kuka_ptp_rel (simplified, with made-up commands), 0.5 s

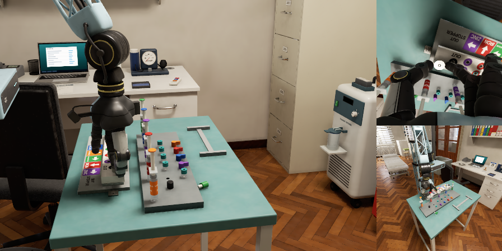R joints 59 31 20 123 -21 29 -122, 456 -359 62, 0 0 -100, -15 99 0, 27, tips 0 -26 175, 30 111 168, 0 24 178, -30 110 168. Torso joints 521. Camera 394 -1228 466, 25 91 -34, 96 -27 -1

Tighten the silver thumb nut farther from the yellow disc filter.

PTP_REL {A1 8.12, A2 1.86, A3 9.69, A4 0.11, A5 -9.48, A6 2.39, A7 -29.44}
GRIP(20.6)
SET_thumb({thumb_x 0.0, thumb_y 4.8, thumb_z 0.1})
SET_index({index_x 0.0, index_y 14.4, index_z -13.0})
SET_middle({middle_x 0.0, middle_y -5.8, middle_z -0.3})
SET_ring({ring_x 0.0, ring_y 13.9, ring_z -10.9})
